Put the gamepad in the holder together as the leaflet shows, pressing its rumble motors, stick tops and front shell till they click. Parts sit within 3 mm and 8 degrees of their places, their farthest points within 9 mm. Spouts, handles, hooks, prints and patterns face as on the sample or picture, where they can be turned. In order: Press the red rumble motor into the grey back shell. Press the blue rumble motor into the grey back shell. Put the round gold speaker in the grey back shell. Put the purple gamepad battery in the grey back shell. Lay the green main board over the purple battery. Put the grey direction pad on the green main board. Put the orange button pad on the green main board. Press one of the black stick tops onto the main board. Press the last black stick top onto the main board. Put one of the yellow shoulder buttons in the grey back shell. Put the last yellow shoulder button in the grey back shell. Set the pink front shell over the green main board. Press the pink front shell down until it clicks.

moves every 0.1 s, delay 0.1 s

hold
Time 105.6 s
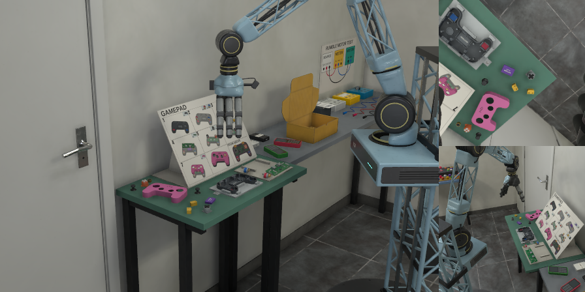C520 R503648716500600500502500400152t500408676i530590678m500590678r470590678e602522732

Ri500503499r500503499
Ri500513494r500513494
Ri500521490r500521490
Ri500528482r500528482
Ri500521485r500521485
Ri500512490r500512490
hold
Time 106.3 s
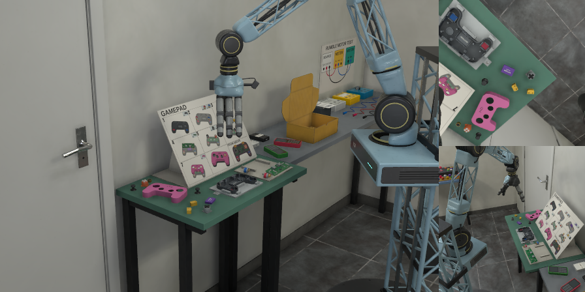C520 R503648716500600500502500400152t500407676i530616665m500590678r470616665e602522732

Ri500508494r500508494
Ri500507494r500507494
R502501503500507500500t500504500m500497500
R505504507500518500500t500507500m500493500
R509507511500531500500t500510500m500490500
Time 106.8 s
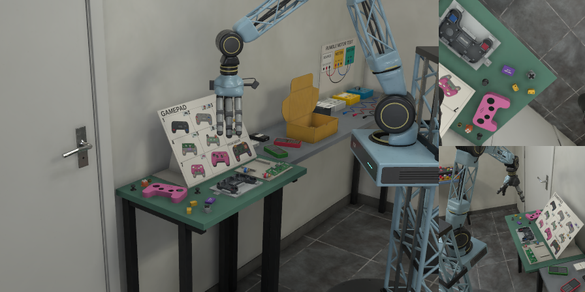C520 R503648716500600500497500400152t500408676i530624658m500590678r470624658e603521731

R512509515500541500500t500511500m500489500
R513510518500546500500t500510499m500489499
R514510518500547500500t500508499m500489499
R514510518500547500500t500507499m500490499
R513510517500547500500t500506500m500490500
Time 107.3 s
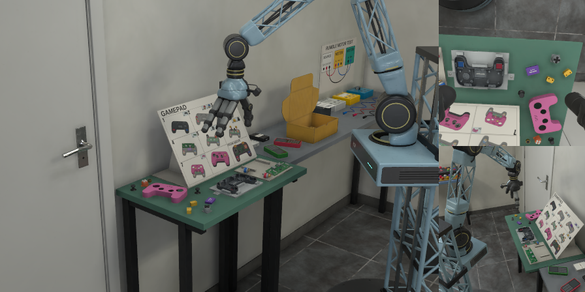C520 R510654725500600500423500436124t500424676i530624657m500571678r470624657e607520729

R513510518500547499500t500507500m500489500
R513510518500547499500t500507500m500488500
R514510518500547500500t500508500m500488500
R514510517501548500500t500509500m500488500
R514510517501548500500t500509500m500488498
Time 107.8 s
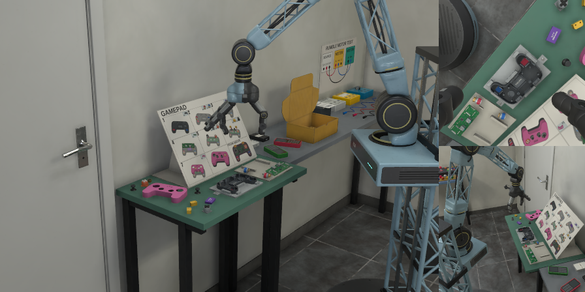C520 R517659734500600499401500513102t500432676i530624657m500556678r470624657e608519728

R513511518500547500500t500509500m500488493
R513510518500547500500t500509500m500488488
R513510517500547499500t500509500m500489485
R513511517500547500500t500510500m500490489
R513511518501547500500t500510497m500490493
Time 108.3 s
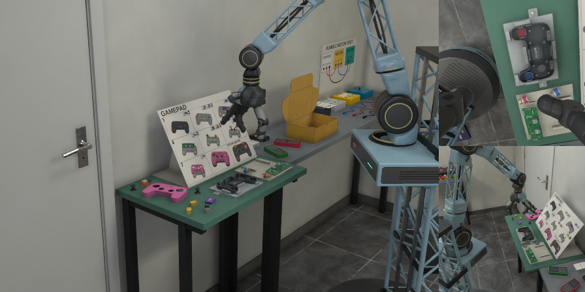C520 R524665744500600499450501586070t500443676i530624657m500537666r470624657e609519726

R514510518501547500500t500511492m500491498
R513510517500547500500t500511487m500494499
R513510517500547500500t500511484m500496500
R514510518500548499500t500510488
R514511518500549499500t500509493
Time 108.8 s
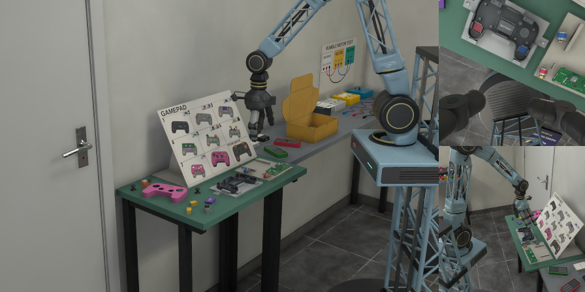C520 R532671754499600499546501589040t500462662i530624657m500526660r470624657e608519725

R514511518501550500500t500507498
R514511519501550500500t500506500
R514511518500549500500t500495503m500497499e493503501
R513512518500549499500t500503501m500499500e491503501
R513517518501546499500t500503500m500501500
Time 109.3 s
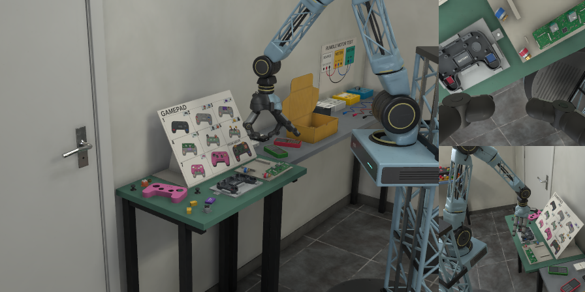C520 R539677763499600499597501523031t500470658i530624657m500525660r470624657e605520725

R511523515501540500500m500501500
R508527509500526500500
R504527505500511500500
R501518501
R500507500
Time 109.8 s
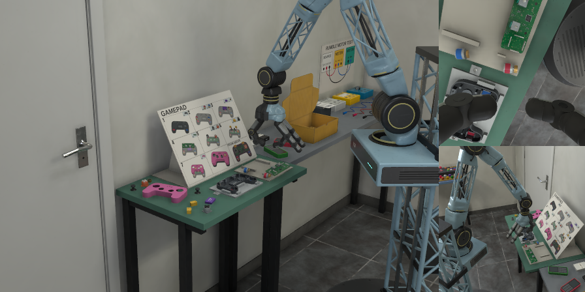C520 R544691770500600499593500463029t500472658i530624657m500525660r470624657e592526727

hold
hold
R500508499
R500516499500501500500
R499522500500502500500
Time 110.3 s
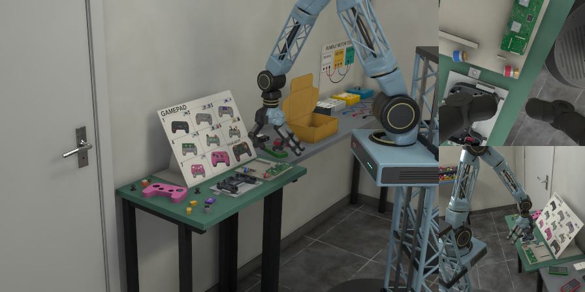C520 R544692770499600500593500464029t500472658i530624657m500525660r470624657e591527727

R499524500501502500500
R500526500501502500500
R500527500500502500500
R500525500
R499522500500501500500
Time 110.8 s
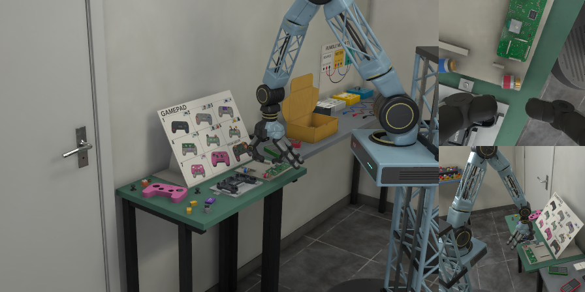C520 R544706770500600500592500460029t500472658i530624657m500525660r470624657e579534731

R500518499
R500514499
R501510501
R500507500
R500504500
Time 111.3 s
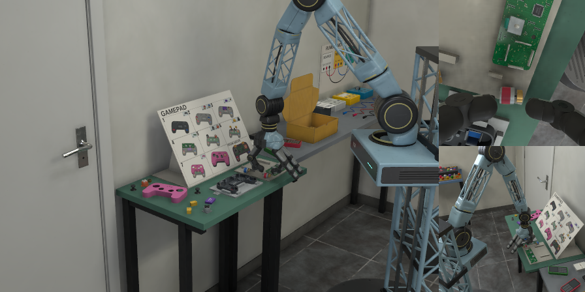C520 R544716770500600500591500459029t500472658i530624657m500525660r470624657e572539736

hold
hold
hold
R500501499t500503500m500497500
R500502499t500504500m500495500
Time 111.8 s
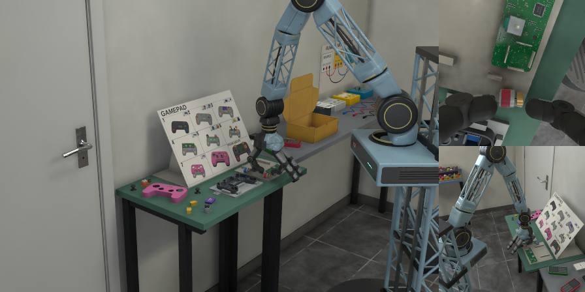C520 R544717770500600500591500459029t500472658i530624657m500525660r470624657e571540737

R500502500t500504500
Rt500504500m500495500
Rt500504500m500495500
Rt500500499
R500498500m500498499
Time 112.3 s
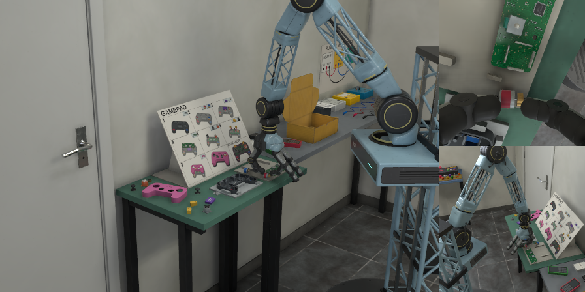C520 R544717770500600500591500459019t500477659i530624657m500519661r470624657e571540737

R499489499t500501498i500496504m500495497r500496504
R496480496500501500500i500492507m500496497r500492507e514488487
R485480485500504500500t500504499i500491508m500495498r500491508e509491477
R472487474500506500500i500492506r500492506
R464494466500507500500i500494504m500495498r500494504
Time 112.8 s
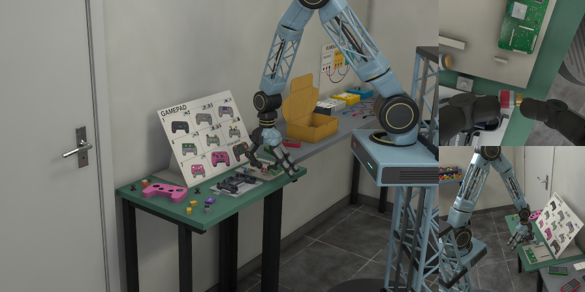C520 R539710765500600500590500456019t500476658i530617664m500519660r470617664e575537732

R462498464500508500500i500496503r500496503
R463500466500508500500i500494504m500494497r500494504
R465501467500507500500i500494504r500494504
R469500470500506501500i500496502r500496502e489512464
R473500475500506501500i500497502r500497502e490515457
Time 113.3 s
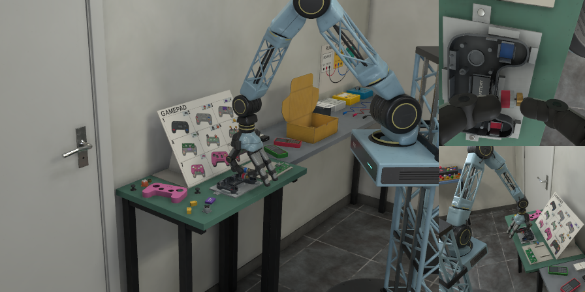C520 R519709747500600500582500443019t500477658i530608670m500519661r470608670e569541712

R475501476500506500500i500497502r500497502e490519454
R479505481500504500500i500496502r500496502e490519463
R485509487500503501500i500498501r500498501e490516476
R493508494e493510488
R498503498i500498501r500498501e498503497
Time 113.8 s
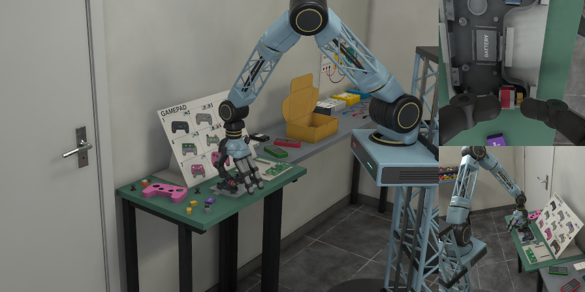C520 R508712736500600500577500436019t500477658i530604672m500519661r470604672e562552690

hold
R500500500
hold
R501502499
R501504499499501499500e497506495
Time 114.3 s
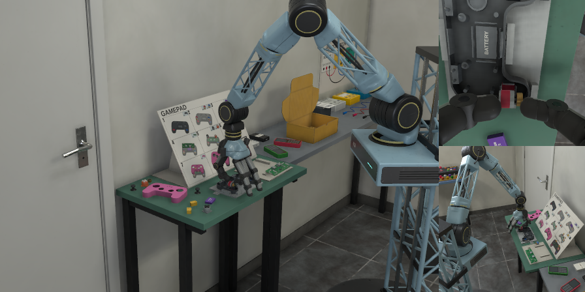C520 R508712736500600500577500437019t500477658i530602673m500519661r470602673e562552690

R500506500i500498500r500498500e495509491
R500507500500500500500e495509492
R501506500e495507493
R501506500e496507493
Re497505495
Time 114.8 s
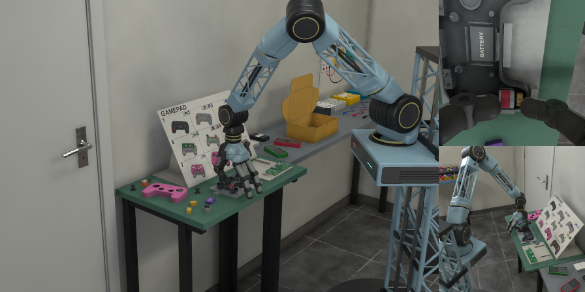C520 R508715736500600499577499436019t500477658i530600673m500519661r470600673e560555687

R500501500
hold
hold
R500501501
R500502501t500507497i500504499m500487492r500504499e498506494
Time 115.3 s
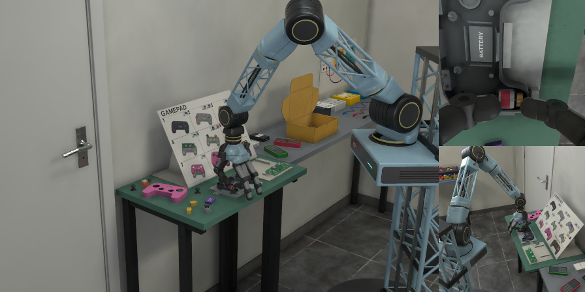C520 R508716736500600499577499436019t500477658i530600673m500519660r470600673e559557685

R500505500t500513494i500504498m500478486r500504498e497509490
R500508499t500518491i500501500m500471480r500501500e495510491
R500510500t500518491i500496502r500496502
R500512500t500518490i500494503m500471482r500494503
R500513500i500494503r500494503
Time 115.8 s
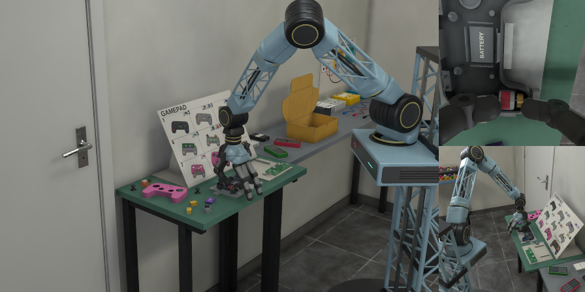C520 R508717736500600499577500436020t500477657i530601673m500520659r470601673e558559682

R501514500t500518491i500495502m500470483r500495502
hold
hold
R501509499
R501505499
R501502500
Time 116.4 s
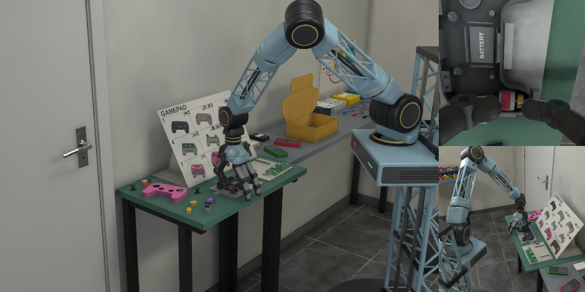C520 R508717736500600499577500436020t500477656i530595676m500520658r470595676e558559682

R500500500
R500498500
R500497500
R500497500
hold
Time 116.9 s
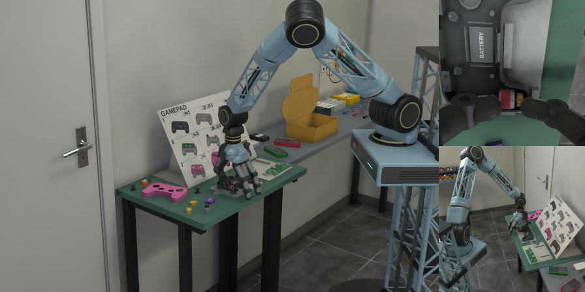C520 R508716736500600499577499436019t500477658i530595676m500519661r470595676e559559682

hold
Rm500470480
Rt500514493m500476486
R500501500t500505498m500491496
R500503500t500499500m500501500
hold
Rt500499500m500502500
Rt500498500m500502500
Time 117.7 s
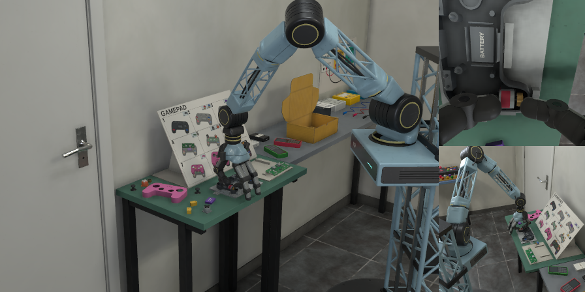C520 R508716736500600499577499436020t500476658i530595676m500520661r470595676e559559682

Rt500496500m500504500
Rt500495500
Ri500502499r500502499
R500498500t500499500i500514493r500514493
R501486501t500502500i500520489r500520489e508496493
R502475504500499500500m500500499e513495485
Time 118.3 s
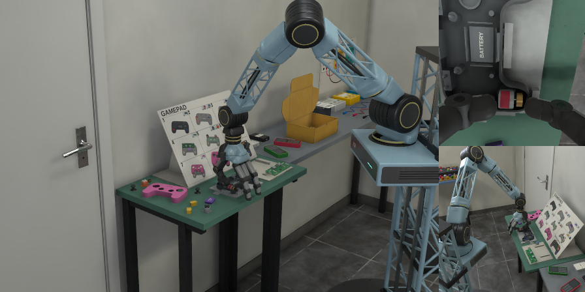C520 R508716736500600499577499436028t500472657i530598675m500523661r470598675e559558682

R506475519501496499500i500515489r500515489e509493494
R510482536503492498500i500512491r500512491
R514491548503489498500
R517497551503489498500i500505496r500505496
R517499552504489498500i500502498r500502498
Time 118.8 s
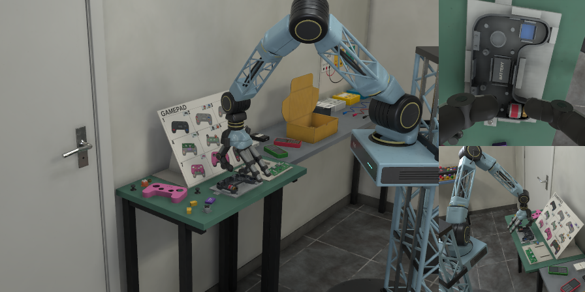C520 R513705752502600503585500447026t500474658i530624658m500523660r470624658e561554687

R517500553504488498500
R517500550504488498500i500503497r500503497
R515501546504490499500
R511506533503493499500
R507510521502496499500
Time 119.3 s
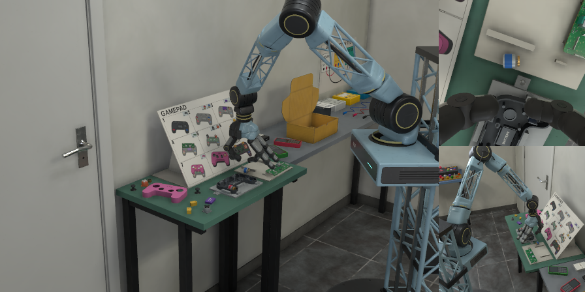C520 R522706779504599510594500465026t500474658i530622659m500523660r470622659e557554703

R503508509502498500500
R501502502
hold
R500500500
R500501500
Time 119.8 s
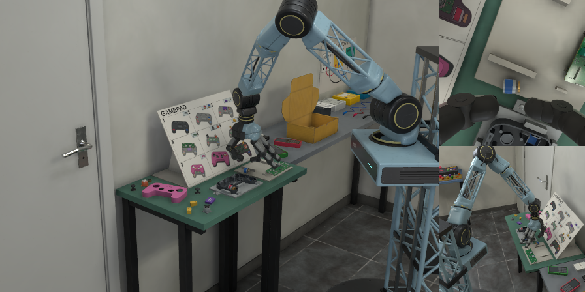C520 R523708783503599512595500468026t500474658i530622659m500523660r470622659e555555704

R500506501
R501512501
R501515502
R501515502500501500500
R501512502
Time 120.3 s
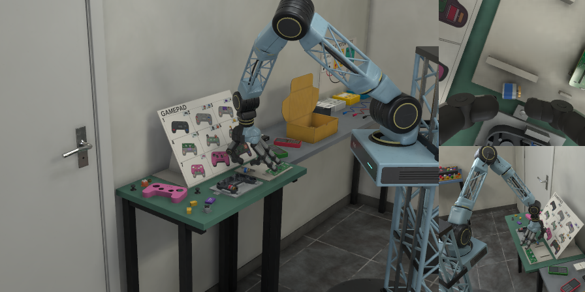C520 R524714784504599512595500468026t500474658i530622659m500523660r470622659e552558707

R500508501
R500504500
hold
hold
hold
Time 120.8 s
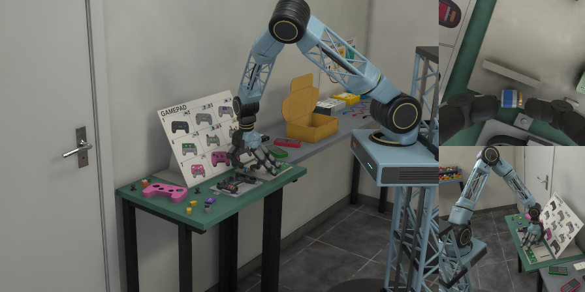C520 R524717784504599512595500467026t500474658i530622659m500523660r470622659e551559708

R501501501t500503500i500502498m500497500r500502498
R501502501t500505500m500495500
hold
Rt500504500i500503497m500495500r500503497
Rt500503500m500495500
Rt500503500m500495500
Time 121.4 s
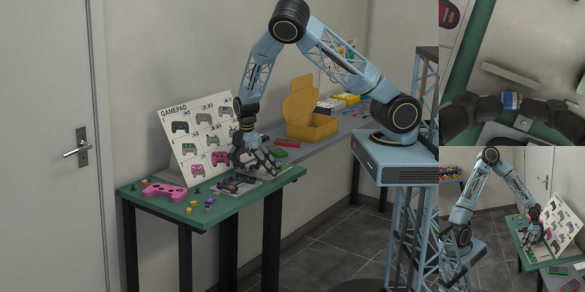C520 R524717784504599512595500467016t500479658i530621660m500518660r470621660e551560708

R500498500t500499499i500503497m500498499r500503497
R499489498t500501498i500499500m500496497r500499500
R499479493500502500500i500496503r500496503
R502480477500509500500t500504498i500495504m500494497r500495504
R504487462500516500500t500504499i500497503r500497503
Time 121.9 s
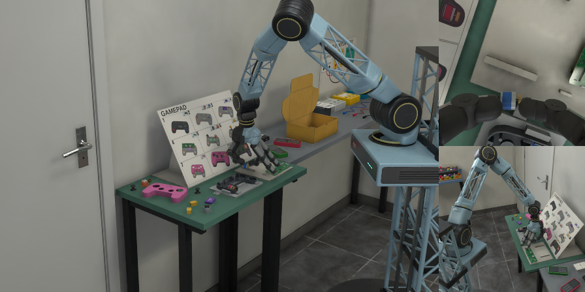C520 R524711782504599512593501464016t500478657i530615665m500517660r470615665e553557705

R505495454500520500500i500498501r500498501
R506500456500520500500
R504506467500515499500i500497502r500497502
R502510480499509499500i500494504r500494504
R501508492499504500500
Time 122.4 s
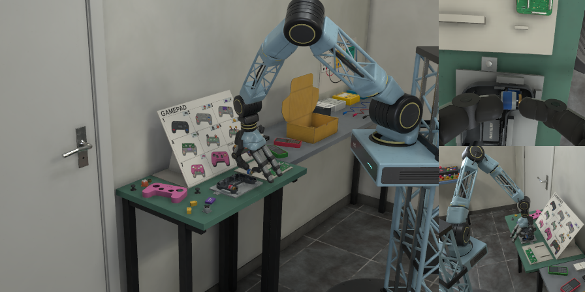C520 R526711760508599510577500436015t500479658i530610669m500518660r470610669e558558684

hold
R500500500
hold
hold
hold
R500502499
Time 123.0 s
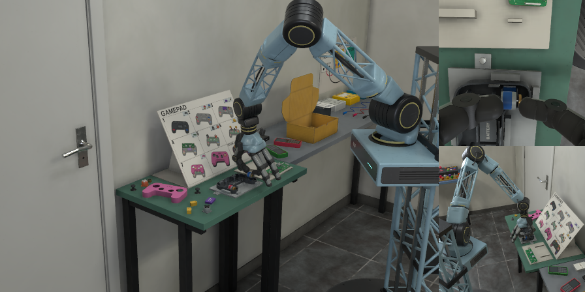C520 R526712759507599509576500435015t500479658i530606671m500518660r470606671e558559684

R500505499500499500500
R501507500
R501507501
R500506500
R500505500
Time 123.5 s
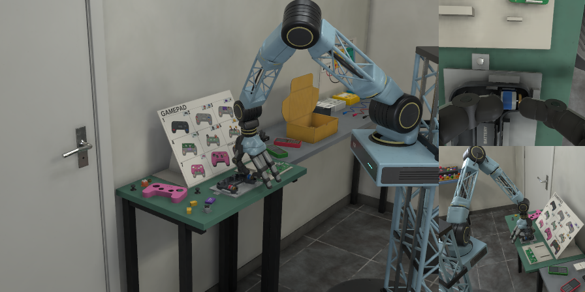C520 R527715759507599509577500436015t500479658i530606671m500518660r470606671e556560685

R500503500
hold
hold
R500502500t500507497i500501499m500487494r500501499
R500503500t500513493m500478487
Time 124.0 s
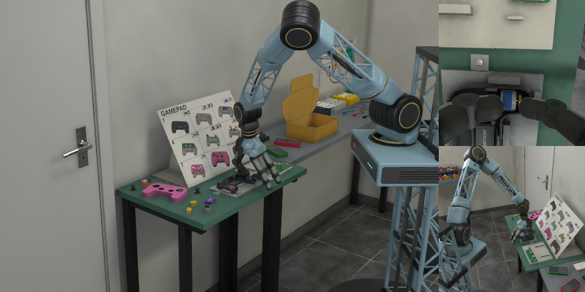C520 R527716759507599509577500436015t500479658i530606671m500518660r470606671e556561685

R500505500t500518490i500499500m500471481r500499500
R500508500i500496502r500496502
R500511499i500494503m500470481r500494503
R500513499t500518490i500493503r500493503
R500514499i500494503m500470482r500494503
R500515499i500494503r500494503
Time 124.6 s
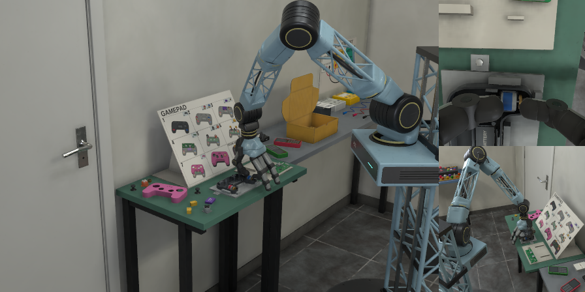C520 R527717759507599509577501436016t500479656i530601673m500518659r470601673e555561685

hold
hold
R500510499
R500506499
R500503499
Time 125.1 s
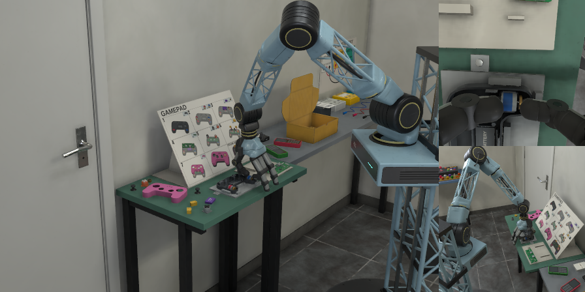C520 R526717759507599509577501436016t500479656i530595676m500519658r470595676e555561685

R500500499
R500499499
R500498500
R500498500
hold
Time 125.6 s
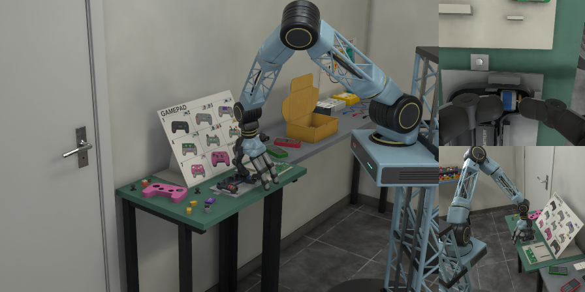C520 R527716759507599509577500436015t500479658i530595676m500517661r470595676e556560685

hold
Rm500470479
Rt500514492m500476485
R500501500t500505498m500491496
Rt500499500m500500501
R500501500m500501500
Rt500499500
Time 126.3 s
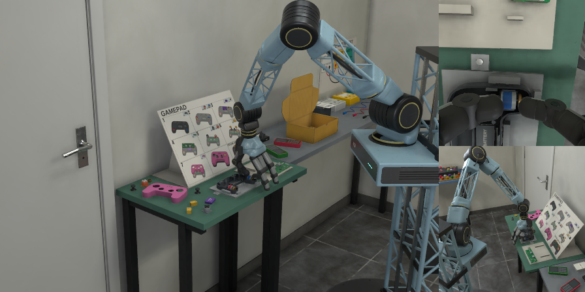C520 R527716759507599509577500436016t500479658i530595676m500518661r470595676e556560685

Rt500498500m500502500
Rt500496500m500504500
Rt500495500m500504500
Rt500497500i500507497r500507497
R500498500t500499500i500517491m500502499r500517491
R498486498t500501500i500520488m500500499r500520488
R493475495501500499500i500520486r500520486
